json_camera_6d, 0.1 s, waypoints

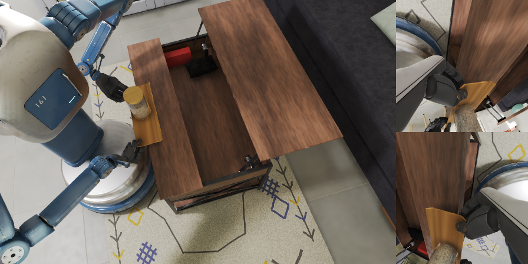R -308 54 1438, 33 -76 56, 18 63 75, 0, tips 23 60 175, 30 84 178, 6 74 176, -17 74 172, -39 77 155. L -396 -238 1589, 89 36 -28, -11 -43 -90, 0, tips 22 -63 174, 29 -85 178, 6 -83 177, -18 -79 172, -39 -82 155. Camera 1830, -7 -45 -89
{"right": {"position": [-0.308, 0.054, 1.438], "rotation": [0.925, 0.148, -0.350, 0.183, 0.635, 0.751], "gripper": 0.000, "thumb": [0.023, 0.060, 0.175], "index": [0.030, 0.084, 0.178], "middle": [0.006, 0.074, 0.176], "ring": [-0.017, 0.074, 0.172], "little": [-0.039, 0.077, 0.155]}, "left": {"position": [-0.396, -0.238, 1.589], "rotation": [0.440, -0.830, 0.344, -0.113, -0.431, -0.895], "gripper": 0.000, "thumb": [0.022, -0.063, 0.174], "index": [0.029, -0.085, 0.178], "middle": [0.006, -0.083, 0.177], "ring": [-0.018, -0.079, 0.172], "little": [-0.039, -0.082, 0.155]}}

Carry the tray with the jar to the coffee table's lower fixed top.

{"right": {"position": [-0.307, 0.055, 1.436], "rotation": [0.928, 0.132, -0.348, 0.190, 0.636, 0.748], "gripper": 0.000, "thumb": [0.015, 0.078, 0.168], "index": [0.029, 0.067, 0.172], "middle": [0.006, 0.068, 0.174], "ring": [-0.017, 0.075, 0.173], "little": [-0.039, 0.077, 0.155]}, "left": {"position": [-0.396, -0.239, 1.590], "rotation": [0.426, -0.834, 0.349, -0.109, -0.431, -0.896], "gripper": 0.000, "thumb": [0.019, -0.077, 0.168], "index": [0.029, -0.067, 0.172], "middle": [0.006, -0.076, 0.174], "ring": [-0.018, -0.079, 0.172], "little": [-0.039, -0.082, 0.155]}}
